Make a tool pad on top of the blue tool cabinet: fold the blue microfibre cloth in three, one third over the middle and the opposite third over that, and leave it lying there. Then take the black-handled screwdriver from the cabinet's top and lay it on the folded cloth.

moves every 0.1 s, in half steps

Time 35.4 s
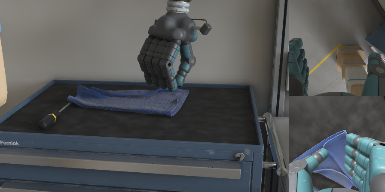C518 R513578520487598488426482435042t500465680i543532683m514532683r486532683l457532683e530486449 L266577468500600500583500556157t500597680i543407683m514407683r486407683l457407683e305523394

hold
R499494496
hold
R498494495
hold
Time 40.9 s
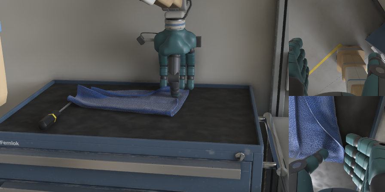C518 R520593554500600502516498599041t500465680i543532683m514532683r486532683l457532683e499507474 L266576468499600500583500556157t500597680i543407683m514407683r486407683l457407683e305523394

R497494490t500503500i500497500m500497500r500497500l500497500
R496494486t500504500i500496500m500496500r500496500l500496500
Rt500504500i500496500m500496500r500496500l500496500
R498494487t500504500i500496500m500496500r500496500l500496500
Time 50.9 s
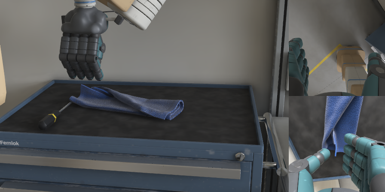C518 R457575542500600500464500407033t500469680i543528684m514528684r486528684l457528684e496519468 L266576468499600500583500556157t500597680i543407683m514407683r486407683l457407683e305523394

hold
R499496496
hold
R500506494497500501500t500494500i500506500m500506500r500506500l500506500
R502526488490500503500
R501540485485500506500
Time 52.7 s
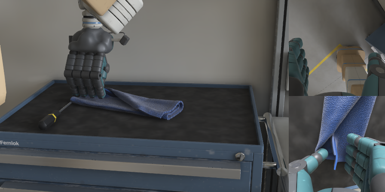C518 R458590548496599488465488407045t500463680i543534684m514534684r486534684l457534684e482522474 L266576468499600500583500556157t500597680i543407683m514407683r486407683l457407683e305523394

R502494520
R500494513
R499494502
R501496496
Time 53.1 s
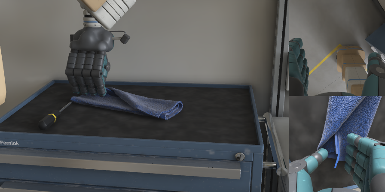C518 R458590552496599489465488407045t500463680i543534684m514534684r486534684l457534684e479520477 L266577468499600500583500556157t500597680i543407683m514407683r486407683l457407683e305523394

hold
hold
R504488489507500498500
R507480479512500496500
R511482468511500498500
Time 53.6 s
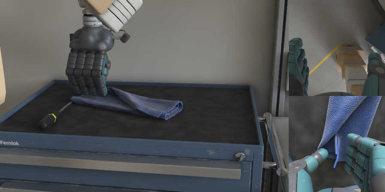C518 R458589551497600492465492407045t500463680i543534684m514534684r486534684l457534684e484522473 L266577468500600500583500556157t500597680i543407683m514407683r486407683l457407683e305523394

R510492465507500498500
R508504475
R503510486
R501508492
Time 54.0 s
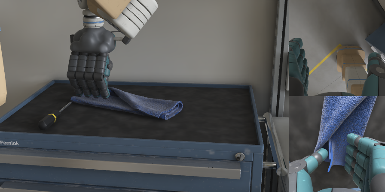C518 R460590545499600497465496407045t500463680i543534684m514534684r486534684l457534684e490524469 L266576468500600500583500556157t500597680i543407683m514407683r486407683l457407683e305523394

hold
hold
hold
hold
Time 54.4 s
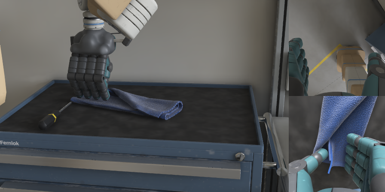C518 R461590545499600496465496407045t500463680i543534684m514534684r486534684l457534684e490524468 L266576468499600500583500556157t500597680i543407683m514407683r486407683l457407683e305523394

hold
hold
R498496499t500505500i500495500m500495500r500495500l500495500
R500496500
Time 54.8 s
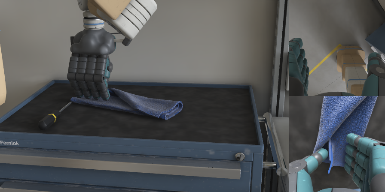C518 R460590546499600496465496407042t500464680i543532684m514532684r486532684l457532684e490524468 L266577468499600500583500556157t500597680i543407683m514407683r486407683l457407683e305523394

R502496501i500495500m500495500r500495500l500495500
Rt500505500i500495500m500495500r500495500l500495500
R502494501t500505500i500495500m500495500r500495500l500495500
R502494501i500495500m500495500r500495500l500495500
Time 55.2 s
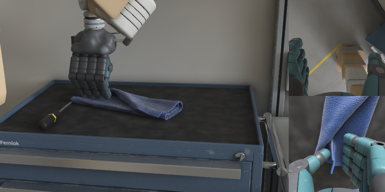C518 R461590547499600496465496407031t500470680i543526684m514526684r486526684l457526684e489524469 L266576468499600500583500556157t500597680i543407683m514407683r486407683l457407683e305523394

R502496501t500505500i500495500m500495500r500495500l500495500
R502496501t500504500i500495500m500495500r500495500l500495500
R502496501t500504500i500495500m500495500r500495500l500495500
R503496499t500504500i500495500m500495500r500495500l500495500
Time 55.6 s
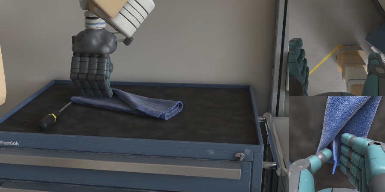C518 R461591548499600496465496407021t500474680i543520684m514520684r486520684l457520684e488523470 L266577468499600500583500556157t500597680i543407683m514407683r486407683l457407683e305523394

R503494499t500504500i500495500m500495500r500495500l500495500
R502494501t500504500i500495500m500495500r500495500l500495500
R502494501t500504500i500495500m500495500r500495500l500495500
R500496500t500504500i500495500m500495500r500495500l500495500
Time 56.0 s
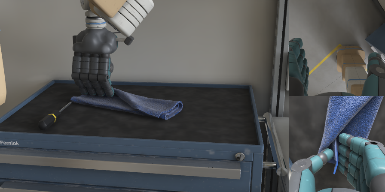C518 R462590548499600496465496407011t500478680i543514684m514514684r486514684l457514684e488523470 L266576468499600500583500556157t500597680i543407683m514407683r486407683l457407683e305523394

R502496501t500504500i500495500m500495500r500495500l500495500
R502496501t500504500i500495500m500495500r500495500l500495500
Rt500504500i500495500m500495500r500495500l500495500
Rt500504500i500495500m500495500r500495500l500495500
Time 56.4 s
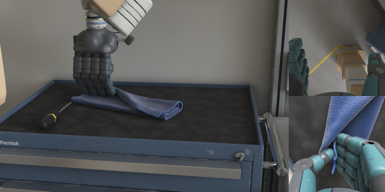C518 R462591549499600496465496407003t500481680i543510684m514510684r486510684l457510684e487523471 L266576468499600500583500556157t500597680i543407683m514407683r486407683l457407683e305523394

Rt500505500i500495500m500495500r500495500l500495500
Ri500495500m500495500r500495500l500495500
Rt500506498i500497499m500497499r500497499l500497499
Rt500518492i500491496m500491496r500491496l500491496
Rt500529486i500487494m500487494r500487494l500487494
Rt500531484i500486493m500486493r500486493l500486493
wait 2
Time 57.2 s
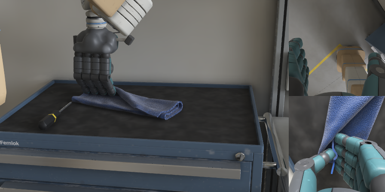C518 R462591549499600496465496407000t500483680i543505684m514505684r486505684l457505684e487523471 L266576468499600500583500556157t500597680i543407683m514407683r486407683l457407683e305523394

R500480506504500499500
R500464517507500498500
R500458523507500498500
R498464525
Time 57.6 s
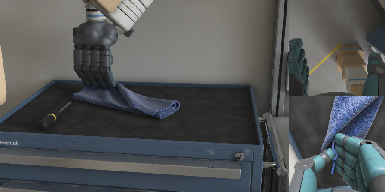C518 R462584554500600500465500406000t500483680i543505684m514505684r486505684l457505684e488520473 L266576468499600500583500556157t500597680i543407683m514407683r486407683l457407683e305523394

R495466526
R494470523
R497480514
hold
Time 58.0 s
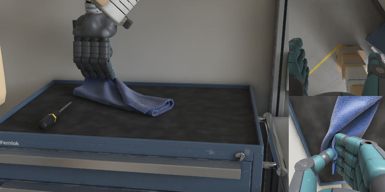C518 R461580559499600500465499406000t500483680i543505684m514505684r486505684l457505684e483516477 L266577468499600500583500556157t500597680i543407683m514407683r486407683l457407683e305523394

R500496494503500499500
hold
hold
hold
hold
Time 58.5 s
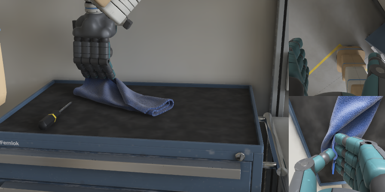C518 R461580558500600500465500406000t500483680i543505684m514505684r486505684l457505684e484517477 L266576468499600500583500556157t500597680i543407683m514407683r486407683l457407683e305523394

R489492482500498500500
R478488465500496500500
R473486455500494500500
R472486452500494500500
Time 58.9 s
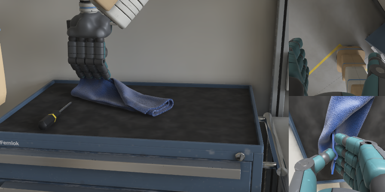C518 R457579553500600500468500405000t500483680i543505684m514505684r486505684l457505684e487519474 L266576468500600500583500556157t500597680i543407683m514407683r486407683l457407683e305523394

R472490452
R473494455
R477496456499502502500
R479498457499504502500
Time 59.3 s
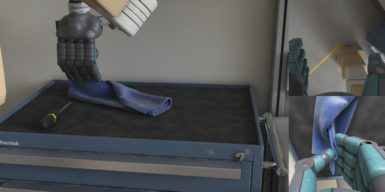C518 R452578543500600501468501405000t500483680i543505684m514505684r486505684l457505684e490523469 L266577468500600500583500556157t500597680i543407683m514407683r486407683l457407683e305523394

R480500455499504502500
R480500455499504502500
R482498460498504499500
R484498467498504499500
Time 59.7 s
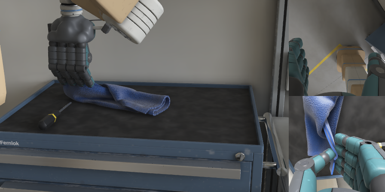C518 R448579534500600501465501406000t500483680i543505684m514505684r486505684l457505684e493526464 L266576468499600500583500556157t500597680i543407683m514407683r486407683l457407683e305523394

R489498482
hold
R501496496
hold
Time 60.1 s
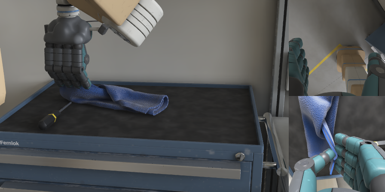C518 R446579532500600500464500407000t500483680i543505684m514505684r486505684l457505684e493527464 L266576468499600500583500556157t500597680i543407683m514407683r486407683l457407683e305523394

hold
hold
hold
R505488516500498500500
R510482539500494500500
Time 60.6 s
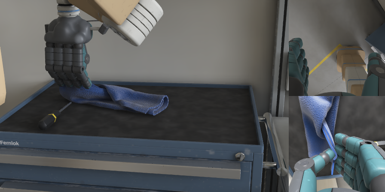C518 R447579534500600500465500406000t500483680i543505684m514505684r486505684l457505684e492527465 L266576468499600500583500556157t500597680i543407683m514407683r486407683l457407683e305523394

R513482553500492500500
R515486554500490500500
R515492554503490499500
R517500550503492499500
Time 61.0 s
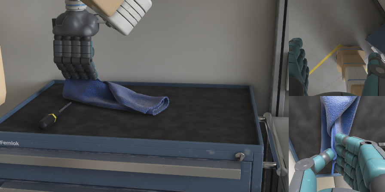C518 R450577547499600499472499404000t500483680i543505684m514505684r486505684l457505684e486522472 L266576468499600500583500556157t500597680i543407683m514407683r486407683l457407683e305523394

R516508546503492499500
R514516539503492499500
R509522529
R505526521503498499500
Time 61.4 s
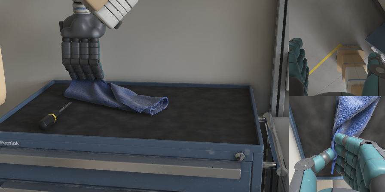C518 R453581556499600499476498403000t500483680i543505684m514505684r486505684l457505684e479519477 L266576468499600500583500556157t500597680i543407683m514407683r486407683l457407683e305523394

R505528516503498499500
R502530511
R502528507
R502522505
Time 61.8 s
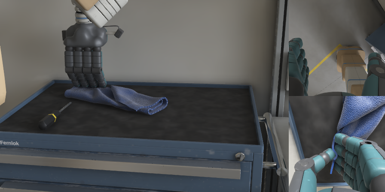C518 R453588560500600499477498403000t500483680i543505684m514505684r486505684l457505684e474519479 L266576468499600500583500556157t500597680i543407683m514407683r486407683l457407683e305523394

R502512501
R499502496
hold
hold
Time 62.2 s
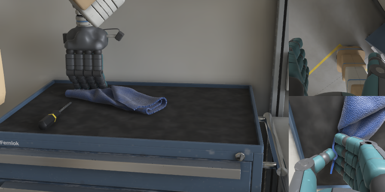C518 R454590561500600499477499403000t500483680i543505684m514505684r486505684l457505684e473519479 L266576468499600500583500556157t500597680i543407683m514407683r486407683l457407683e305523394

R500480487502500501500
R500460481
R501448473502500501500
R500444468
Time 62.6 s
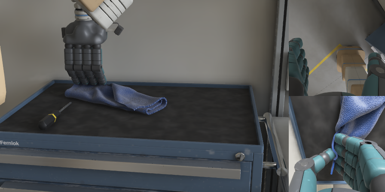C518 R454584558500600500477500403000t500483680i543505684m514505684r486505684l457505684e478520477 L266576468500600500583500556157t500597680i543407683m514407683r486407683l457407683e305523394

R500448464502502501500
R500450464499504502500
R500452462497506501500
R500452462
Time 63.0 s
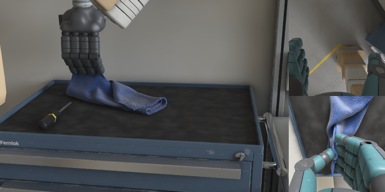C518 R454574551500600501475501403000t500483680i543505684m514505684r486505684l457505684e487519474 L266576468500600500583500556157t500597680i543407683m514407683r486407683l457407683e305523394

R500458464500504500500
R500466468500504500500
R500478481
R499490491
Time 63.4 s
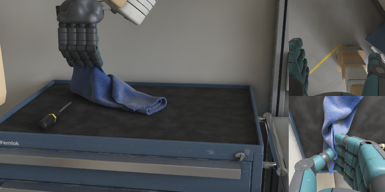C518 R454567545500600501473501404000t500483680i543505684m514505684r486505684l457505684e493517472 L266576468500600500583500556157t500597680i543407683m514407683r486407683l457407683e305523394

R499494496
hold
hold
hold
